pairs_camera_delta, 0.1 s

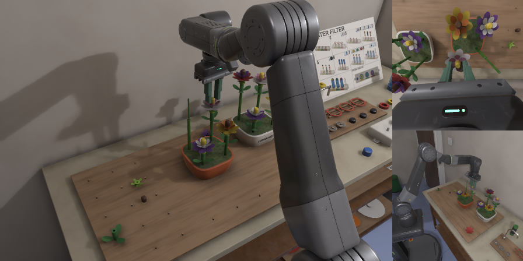R 52 -104 1037, 0 79 61, -80 36 -48, 25. Base. Camera 794, 0 -80 -60

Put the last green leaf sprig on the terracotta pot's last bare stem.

position x=-2 y=-8 z=-9 | base forward=+0 left=+0 turn_left=+0.0
